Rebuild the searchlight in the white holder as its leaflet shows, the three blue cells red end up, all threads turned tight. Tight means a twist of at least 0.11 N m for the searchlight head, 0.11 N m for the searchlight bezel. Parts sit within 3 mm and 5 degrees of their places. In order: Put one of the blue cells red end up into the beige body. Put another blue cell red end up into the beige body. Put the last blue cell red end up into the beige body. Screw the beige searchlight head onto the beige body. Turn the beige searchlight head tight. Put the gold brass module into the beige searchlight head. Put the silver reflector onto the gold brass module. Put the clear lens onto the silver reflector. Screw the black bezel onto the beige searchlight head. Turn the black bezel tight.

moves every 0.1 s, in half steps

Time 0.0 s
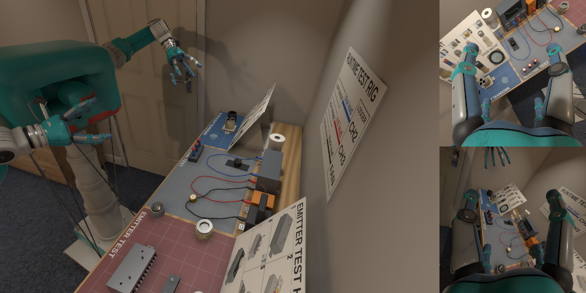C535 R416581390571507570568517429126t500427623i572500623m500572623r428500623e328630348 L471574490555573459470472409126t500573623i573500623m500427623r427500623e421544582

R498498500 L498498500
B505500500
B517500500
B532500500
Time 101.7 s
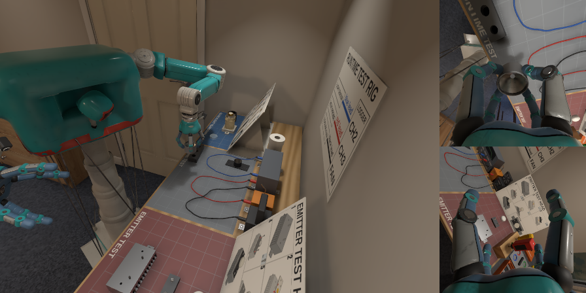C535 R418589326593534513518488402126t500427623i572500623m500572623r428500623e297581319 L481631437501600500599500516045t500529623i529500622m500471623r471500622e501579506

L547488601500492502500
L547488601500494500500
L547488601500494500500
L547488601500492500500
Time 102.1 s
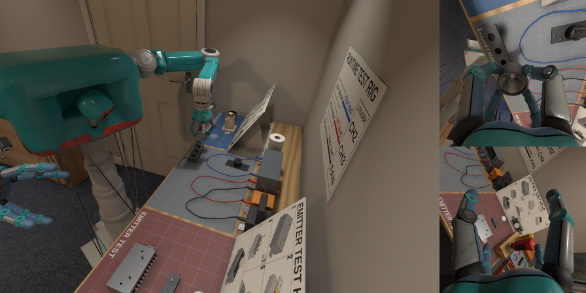C535 R418589327593534513518488402126t500427623i572500623m500572623r428500623e297581319 L492629459500600499598500521045t500529623i529500622m500471623r471500622e493564530

L549488601500492500500
L549488601500492500500
L549488601500492500500
L547488601502492500500
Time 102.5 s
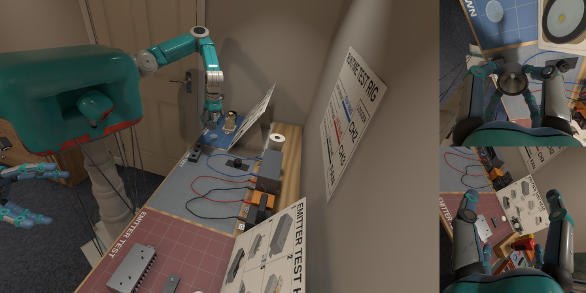C535 R418589327593534513518488402126t500427623i572500623m500572623r428500623e297581319 L503626480500600499596500527045t500529623i529500622m500471623r471500622e480544543

L547488603502494500500
L547488603500494500500
L547488603500492498500
L547488601500492498500
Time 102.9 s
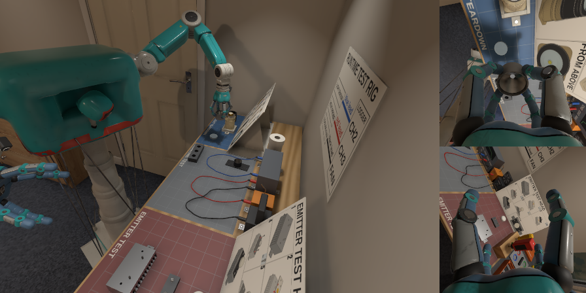C535 R418589327593534513518488402126t500427623i572500623m500572623r428500623e297581319 L513624502500600500595500532045t500529623i529500622m500471623r471500622e471530544

L549488601500494500500
L547492601500494500500
L545502595500494500500
L539514583502494500500
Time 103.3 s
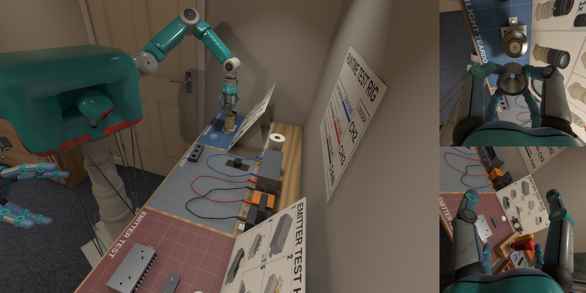C535 R418589327593534513518488402126t500427623i572500623m500572623r428500623e297581319 L524623523500600499593500536045t500529623i529500622m500471623r471500622e469529544

L524528553502496500500
L511534526
L502522506
hold
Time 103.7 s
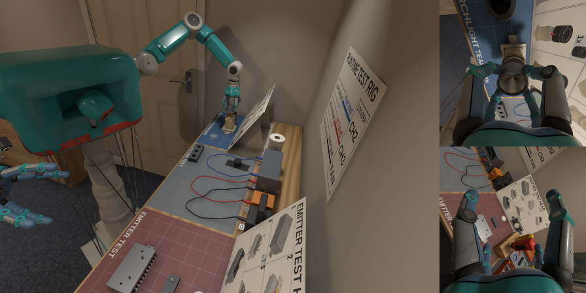C535 R418589327593534513518488402126t500427623i572500623m500572623r428500623e297581319 L528629530500600500593500538045t500529623i529500622m500471623r471500622e472533545

L498498500
hold
hold
L502502498
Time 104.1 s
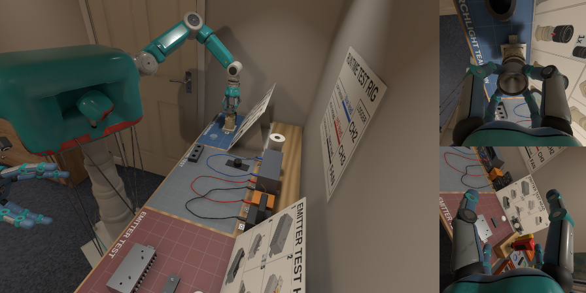C535 R418589327593534513518488402126t500427623i572500623m500572623r428500623e297581319 L528630530500600500593500538045t500529623i529500622m500471623r471500622e471533545

L504508496
L502512496
L500512500
L500510500
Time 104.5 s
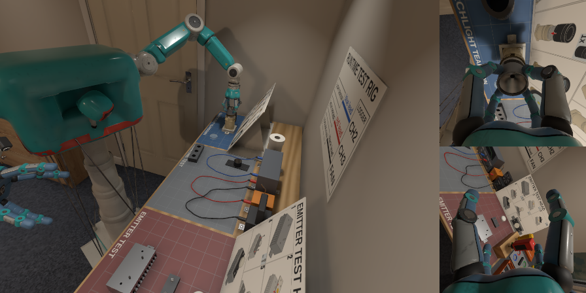C535 R418589327593534513518488402126t500427623i572500623m500572623r428500623e297581319 L528632529500600500593500538045t500529623i529500622m500471623r471500622e473535545

L500510500
hold
L498500502
hold
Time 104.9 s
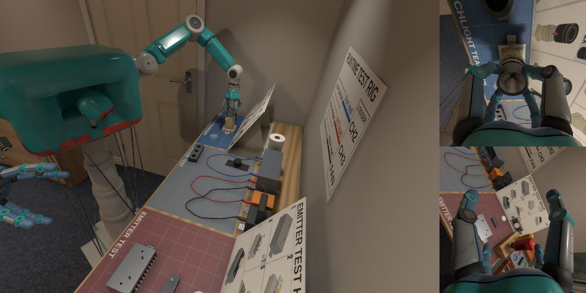C535 R418589326593534513518488402126t500427623i572500623m500572623r428500623e297581319 L528633529501600500593499538045t500529623i529500622m500471623r471500622e473536545

hold
Lt500493498i491500498m499510497r509500498
Lt500498499i497500499m500504499r503500499
Lt500501500i501500500m500499500r499500500
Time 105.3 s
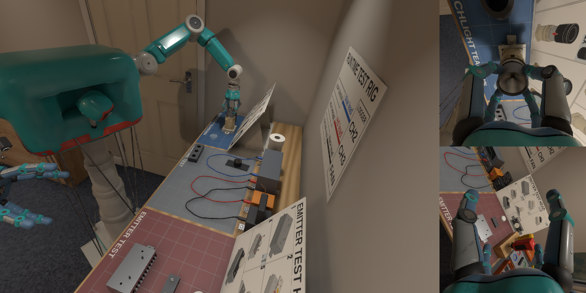C535 R418589326593534513518488402126t500427623i572500623m500572623r428500623e297581319 L528633529500600500593500538045t500529623i530500623m500470623r471500623e473536545

Lt500502500i502500500m500498500r498500500
Lt500503500i503500500m500497500r497500500
Lt500504500i504500500m500496500r497500500
Lt500503500i502500500m500497500r497500500
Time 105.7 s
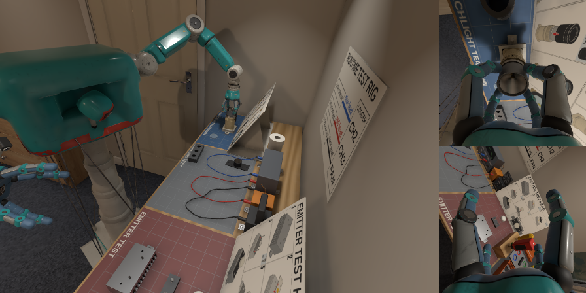C535 R418589327593534513518488402126t500427623i572500623m500572623r428500623e297581319 L528634530500600500593500538052t500532623i533500623m500467623r468500623e473536545

Lt500502500i502500500
L500498500498500500500t500501500
Lt500501500
Lr499500500
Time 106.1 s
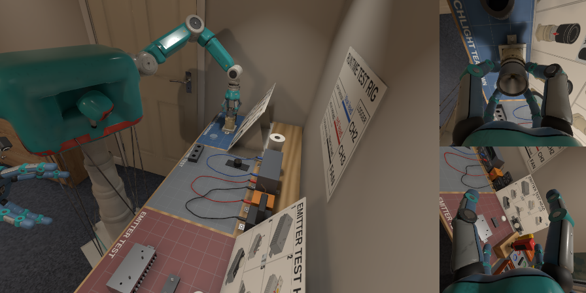C535 R418589327593534513518488402126t500427623i572500623m500572623r428500623e297581319 L528634530500600499592500538055t500534623i534500623m500466623r466500623e473536545

hold
L500494500m500499500
L500476500
L494458498500498500500t500501500i501500500r499500500
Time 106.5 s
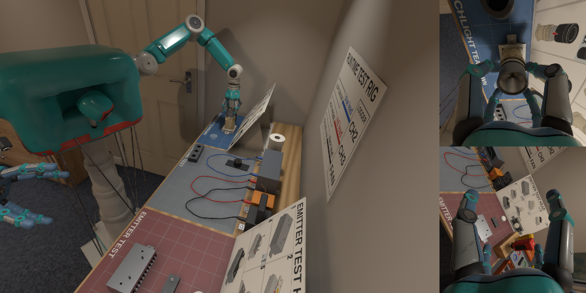C535 R418589327593534513518488402126t500427623i572500623m500572623r428500623e297581319 L528632530500600499593500538056t500535623i534500623m500465623r465500623e473535545

L474444493500490500500
L447446484500482500500
L423478472500478500500e460450495
L413516461500478500500
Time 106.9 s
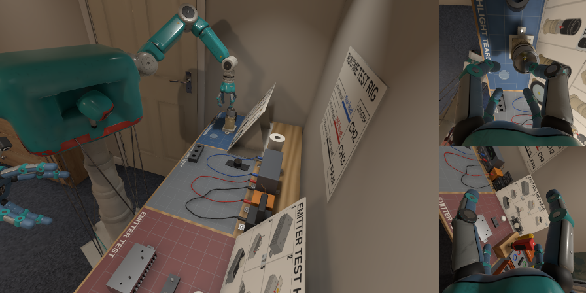C535 R418589326593534513518488402126t500427623i572500623m500572623r428500623e297581319 L518624526500600500588500548057t500536623i535500623m500465623r464500623e465524544

L422536444500476500500
L440546432500476502500
L464562429500476502500
L484578438500476500500
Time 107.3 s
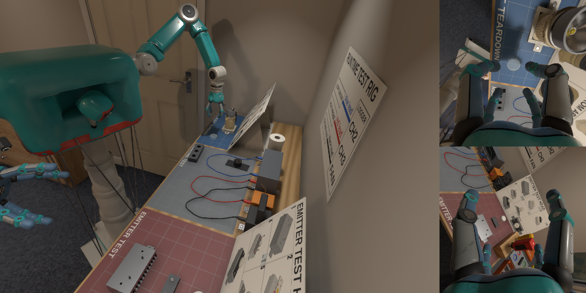C535 R418589326593534513518488402126t500427623i572500623m500572623r428500623e297581319 L505634513500600500578500562058t500536623i535500623m500465623r464500623e469526542

L497590462500476500500
L500590486500478500500
L498574498500484500500
L498550500500492500500
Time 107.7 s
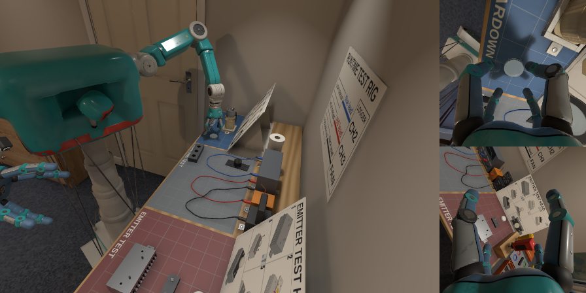C535 R418589327593534513518488402126t500427623i572500623m500572623r428500623e297581319 L504653508500600500568500573058t500536623i535500623m500465623r464500623e477544545

L500524500500496500500
hold
hold
hold
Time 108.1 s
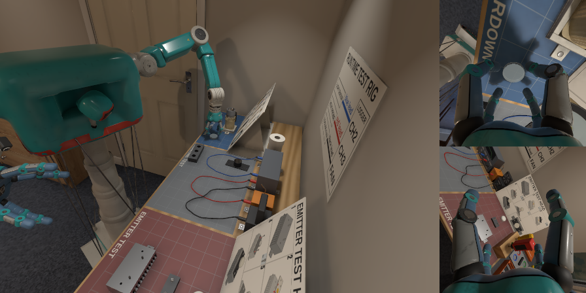C535 R418589327593534513518488402126t500427623i572500623m500572623r428500623e297581319 L504656508500600500567500575058t500536623i535500623m500465623r464500623e478547546

L502512498
L504528496t500496500i497500500m500504500r503500500
L502532496t500488500i489500500m500512500r511500500
L500526498m500511500
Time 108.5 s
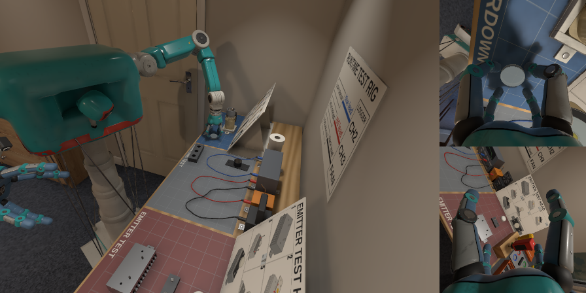C535 R418589327593534513518488402126t500427623i572500623m500572623r428500623e297581319 L505661507500600500567501575050t500532623i533500623m500468623r467500623e479552546

L498514500t500497499i496500499m500504499r504500499
Lt500494498i491500497m500509497r509500497
Lt500491496i487500495m500514494r513500495
Lt500491497m500513495r512500496
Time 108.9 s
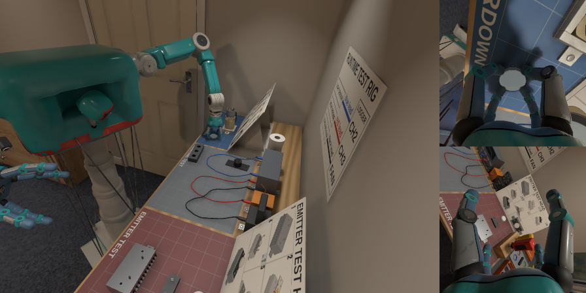C535 R418589327593534513518488402126t500427623i572500623m500572623r428500623e297581319 L505663507500600500567500575039t500526622i526500622m500474622r474500622e480554546

Lr511500497
Li489500497m500512496
L500496500
L500480500500498500500
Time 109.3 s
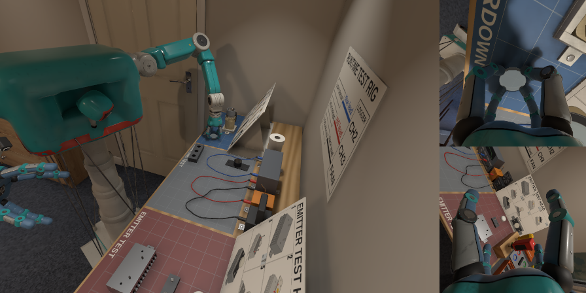C535 R418589327593534513518488402126t500427623i572500623m500572623r428500623e297581319 L505663507500600500567500575038t500526622i526500622m500474622r474500622e480554546

L500456500500496500500
L500428500500490500500
L502408502500486500500
L508398508500484500500
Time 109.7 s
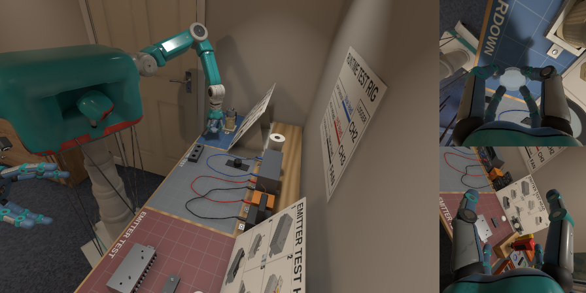C535 R418589327593534513518488402126t500427623i572500623m500572623r428500623e297581319 L505649507500600500562500579038t500526622i526500622m500474622r474500622e477541545

L517400517500482500500
L533410533500482500500
L550426550500482500500e470460499
L560440562500482500500
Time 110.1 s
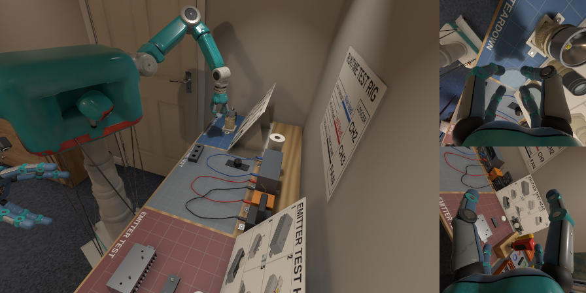C535 R418589326593534513518488402126t500427623i572500623m500572623r428500623e297581319 L512630513501600500550500586038t500526622i526500622m500474622r474500622e469526542

L564450568500482502500
L564462568500484502500
L558478560500484500500
L539506539
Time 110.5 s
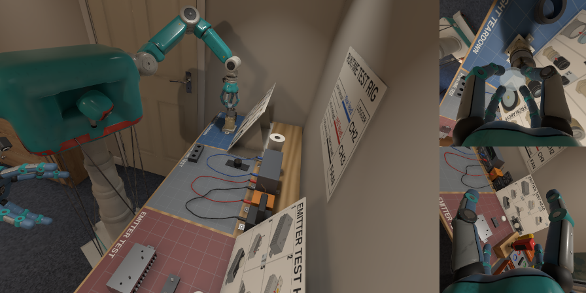C535 R418589326593534513518488402126t500427623i572500623m500572623r428500623e297581319 L526622527500600500539500592038t500526622i526500622m500474622r474500622e469527543

L517526517500496500500
L504520506
L500506502
L500498500502500498500
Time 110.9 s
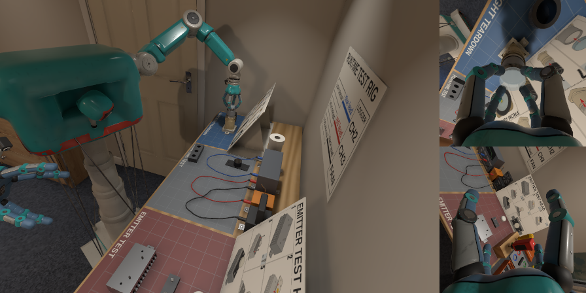C535 R418589327593534513518488402126t500427623i572500623m500572623r428500623e297581319 L528626529500600499537501593038t500526622i526500622m500474622r474500622e471531544

hold
hold
L500504502r511501496
L500510504r511501496
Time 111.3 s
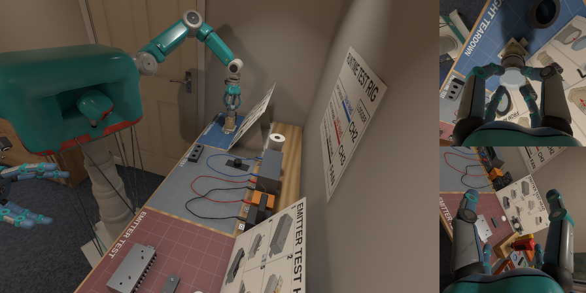C535 R418589327593534513518488402126t500427623i572500623m500572623r428500623e297581319 L528627529500600500537500593038t500526622i526500622m500474622r474500622e471531544

L498512502r511501496
L498510500r511501496
Li488501495r511501496
hold
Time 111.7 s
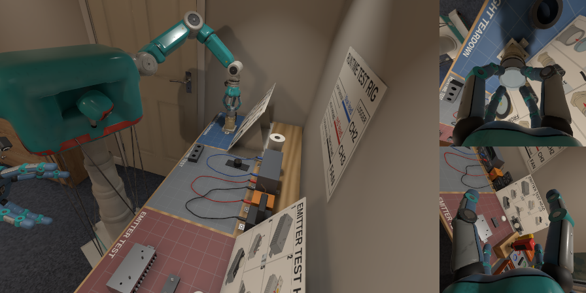C535 R418589326593534513518488402126t500427623i572500623m500572623r428500623e297581319 L528629529500600500537500593038t500526622i526500622m500474622r474500622e472532544

hold
Lt500494498i491501497m500509497r508501497
Lt500498499i497500499m500503499r503500499
Lt500501500i501500500m500499500r499500500
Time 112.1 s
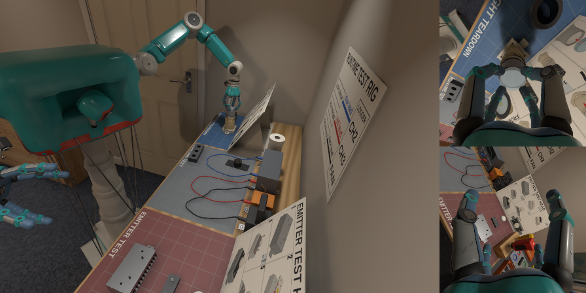C535 R418589327593534513518488402126t500427623i572500623m500572623r428500623e297581319 L528629529500600500537500593039t500526622i526500622m500474622r474500622e472532544

Lt500502500i502500500m500498500r498500500
Lt500503500i503500500m500497500r497500500
Lt500503500
Lm500498500r498500500
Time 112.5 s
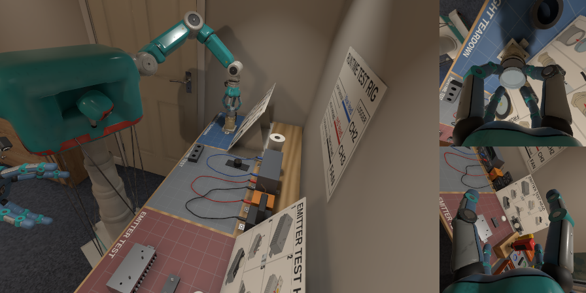C535 R418589327593534513518488402126t500427623i572500623m500572623r428500623e297581319 L528629530500600500537500593045t500529622i529500622m500471622r471500622e472532544

Lt500502500i502500500m500498500r498500500
Li502500501r498500501
Lm500498501r498500501
Lt500501501r498500501
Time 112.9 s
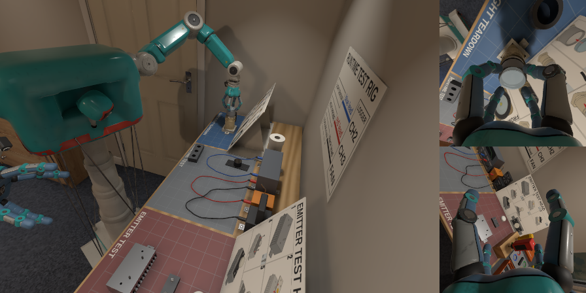C535 R418589327593534513518488402126t500427623i572500623m500572623r428500623e297581319 L528629530500600500537500593048t500531622i531500623m500469623r469500623e472532544

Li501500500
hold
hold
Lt500495500i496500500m500505500r504500500
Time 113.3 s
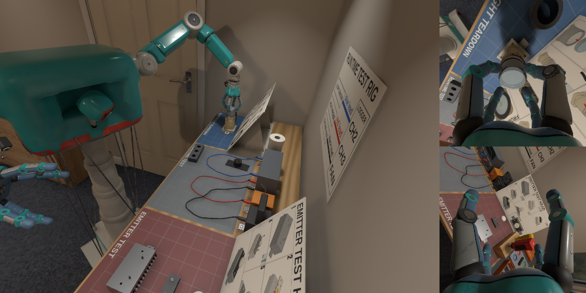C535 R418589327593534513518488402126t500427623i572500623m500572623r428500623e297581319 L528629530500600500537500593051t500532623i532500623m500468623r468500623e472532544

L502496500t500494500i495500500r505500500
Lt500494500m500506500r505500500
Lt500495500i495500500m500506500r505500500
L500500500t500499500i499500500m500502500r501500500
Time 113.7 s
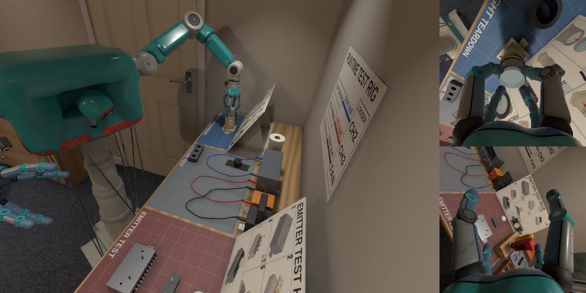C535 R418589327593534513518488402126t500427623i572500623m500572623r428500623e297581319 L528629529500600500537500593041t500526624i528500623m500472624r473500623e472533544

Lt500495498i494500498m500507497r505500498
L500502500t500492496i489500496m500512495r510500496
Lt500491496i488500496m500512495r511500496
L498502500t500493498i490500497m500510497r508500498
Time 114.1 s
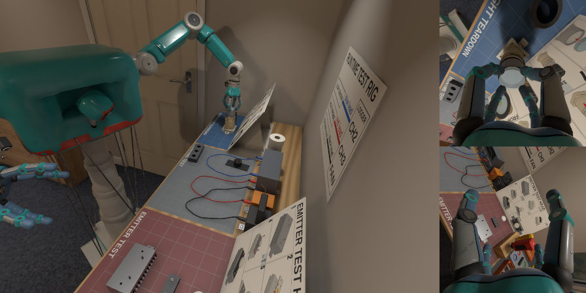C535 R418589327593534513518488402126t500427623i572500623m500572623r428500623e297581319 L529629529500600500537500593038t500525623i527500623m500473623r475500622e472533544

Lt500492497i489500496m500511496r509500497
Lt500491497i488500496m500513496r510500497
Lm500513495r511500496
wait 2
Lt500495498i494500498m500507498r506500498
Lt500500499i499500500m500500501r500500501
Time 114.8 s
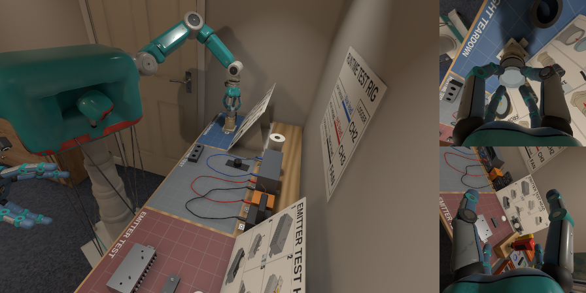C535 R418589327593534513518488402126t500427623i572500623m500572623r428500623e297581319 L528629529500600500537500593039t500526623i527500623m500473623r475500623e472533544

Lt500502500i502500500m500498500r498500500
Lt500503500i503500500m500497500r497500500
Lt500504500i504500500m500496500r496500500
Li504500500m500496500r496500500
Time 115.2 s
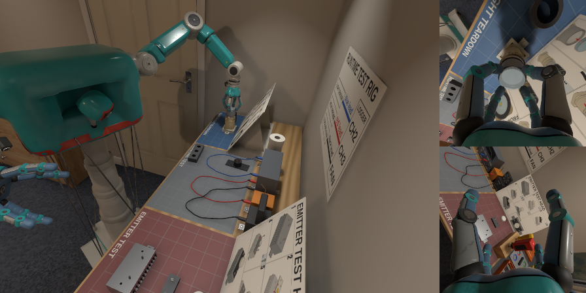C535 R418589327593534513518488402126t500427623i572500623m500572623r428500623e297581319 L528629529500600500537500593046t500529623i530500623m500470623r472500623e472533544

Lt500503500r496500500
L500498502t500501500i501500500r497500500
Lt500501500i499500500
Li499500500
hold
Lt500501500i501500500
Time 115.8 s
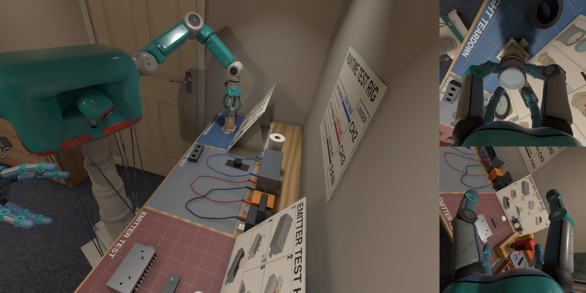C535 R418589327593534513518488402126t500427623i572500623m500572623r428500623e297581319 L528630529500600500537500593050t500532623i532500623m500468623r468500623e472533544

hold
hold
L498478502500498500500t500509500i509500500m500491500r491500500
L494460506500494500500t500510500i510500500m500489500r489500500
L479454525500486500500
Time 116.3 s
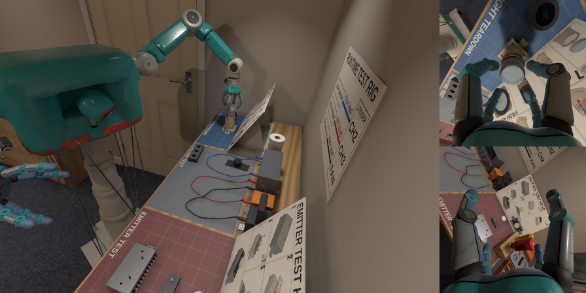C535 R418589327593534513518488402126t500427623i572500623m500572623r428500623e297581319 L528626530500600500536500593062t500538623i537500623m500463623r463500623e471530544

L459464549500478500500i505500500
L448490570500474500500m500498500
L448516580498472500500
L469536583500472500500
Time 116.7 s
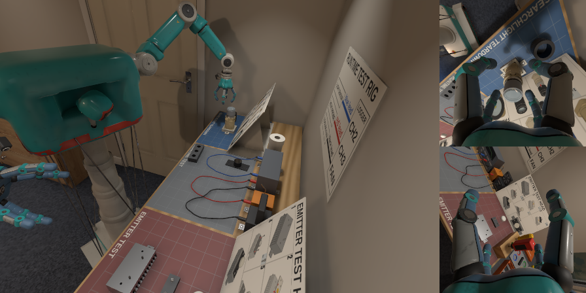C535 R418589327593534513518488402126t500427623i572500623m500572623r428500623e297581319 L518624546500600500515500599071t500542623i542500623m500458623r458500623e464522543

L501542584500472500500
L540542569500472502500
L570540548500472500500
L571550530502472500500
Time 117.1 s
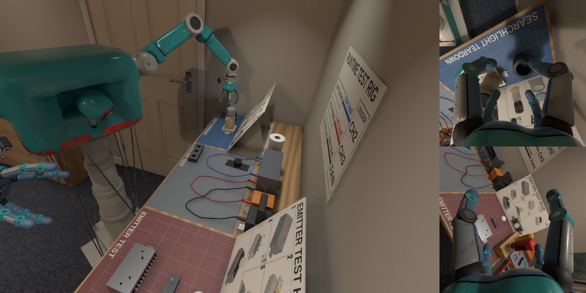C535 R418589327593534513518488402126t500427623i572500623m500572623r428500623e297581319 L528634559500600499494501600071t500542623i542500623m500458623r458500623e471533546

L557558520502476500500
L532554511502484500500
L512540506500490500500
L502520502
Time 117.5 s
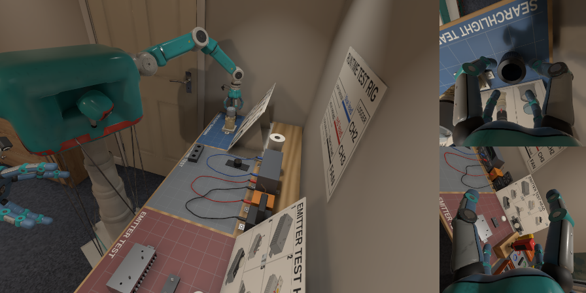C535 R418589327593534513518488402126t500427623i572500623m500572623r428500623e297581319 L534644561499600499483501599071t500542623i542500623m500458623r458500623e478548546

hold
hold
hold
L500510498
L500522496
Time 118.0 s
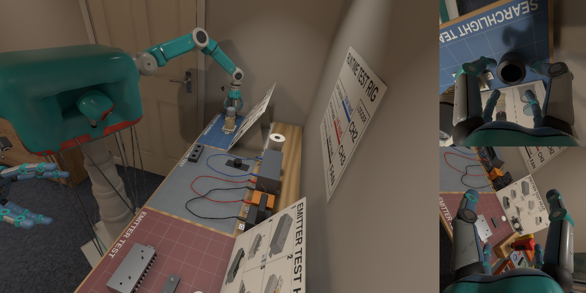C535 R418589327593534513518488402126t500427623i572500623m500572623r428500623e297581319 L534646560500600500483500599071t500542623i542500623m500458623r458500623e478549546

L500532496
L500536498t500496500i496500500m500504500r504500500
L498532500t500489500i489500500m500512500r512500500
L498520500t500496500i494500500m500506500r506500500
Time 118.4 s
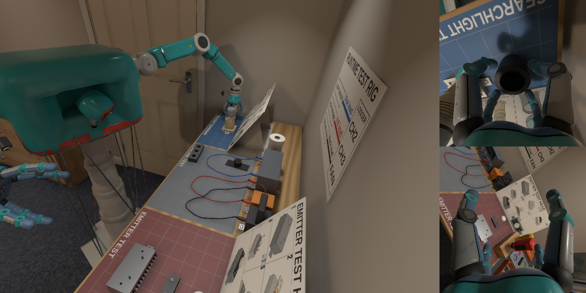C535 R418589327593534513518488402126t500427623i572500623m500572623r428500623e297581319 L534653560500600499483500599064t500538623i539500623m500461623r461500623e480554546

L500508500t500498500i498500500m500502500r502500500
L500502500i500500501m500505500r504500500
Lt500494499i492500498m500508498r507500499
Lt500489498i484500496m500516496r515500497
